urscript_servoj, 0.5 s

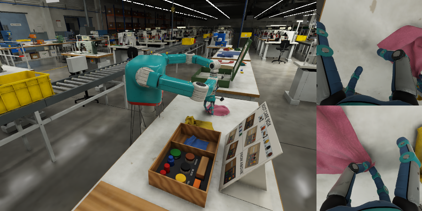R joints 77 27 -72 83 80 -87 -123, 476 -63 51, -1 0 -100, -97 -22 1, 0, tips 0 -6 124, 75 0 122, 0 7 124, -76 0 122. L joints 84 44 -76 80 -88 86 27, 533 182 117, 0 1 -100, 90 -44 0, 48, tips 0 31 124, 96 0 109, 0 -31 123, -96 0 109. Torso joints 436. Base. Camera 220 -1206 616, -10 90 -43, 99 11 -1
servoj([1.3391, 0.4761, -1.2607, 1.4487, 1.3913, -1.5133, -2.1505]) # right
rq_move(254) # right
set_thumb([0.000, -0.006, 0.124]) # right
set_index([0.075, 0.000, 0.122]) # right
set_middle([0.000, 0.007, 0.124]) # right
set_ring([-0.076, 0.000, 0.122]) # right
servoj([1.4696, 0.7619, -1.3341, 1.4020, -1.5380, 1.4935, 0.4691]) # left
rq_move(158) # left
set_thumb([0.000, 0.031, 0.124]) # left
set_index([0.096, 0.000, 0.109]) # left
set_middle([0.000, -0.031, 0.123]) # left
set_ring([-0.096, 0.000, 0.109]) # left
set_torso([0.436])
set_base([0.000, 0.000, 0.0000])

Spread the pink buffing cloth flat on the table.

rq_move(255) # right
set_thumb([0.000, 0.007, 0.116]) # right
set_middle([0.000, -0.012, 0.112]) # right
set_ring([-0.075, 0.000, 0.122]) # right
servoj([1.4465, 0.5702, -1.3706, 1.1938, -1.5872, 1.4352, 0.3328]) # left
set_index([0.097, 0.000, 0.108]) # left
